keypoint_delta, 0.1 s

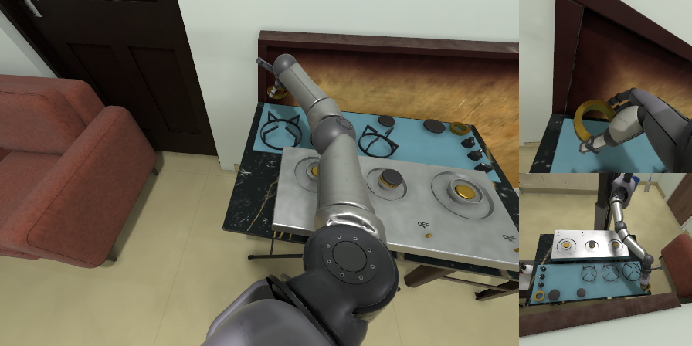R 73 472 727, -31 91 26, 63 0 78, 50, tips 13 -4 105, 12 79 105, 5 38 53, -8 35 48. Base. Head -40 55. Camera 1294, 0 82 57, 100 0 0

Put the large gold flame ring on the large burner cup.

R500499500509501512489501488t501522502i502477500m500500500r500499501 B497498500 E501500
